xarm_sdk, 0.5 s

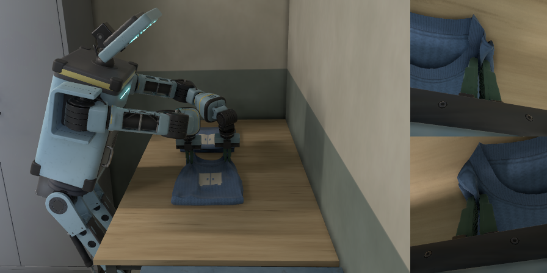R 372 188 33, 0 15 -99, 100 -2 0, 5. L 542 200 34, 0 15 -99, 100 -2 0, 5. Base. Camera 532 -1680 831, -4 94 -34, 100 4 -3
right.set_servo_cartesian([371.5, 187.5, 32.7, -179.8, -8.7, 89.0])
right.set_gripper_position(42)
left.set_servo_cartesian([542.0, 200.3, 34.3, -179.8, -8.4, 88.9])
left.set_gripper_position(38)
base.move(0.0, 0.0, 0.0)

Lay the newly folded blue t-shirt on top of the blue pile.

right.set_servo_cartesian([371.7, 215.9, 38.4, -179.8, -16.1, 89.0])
right.set_gripper_position(26)
left.set_servo_cartesian([542.2, 228.8, 39.5, -179.6, -15.9, 88.8])
left.set_gripper_position(23)
base.move(0.0, -0.1, 0.0)
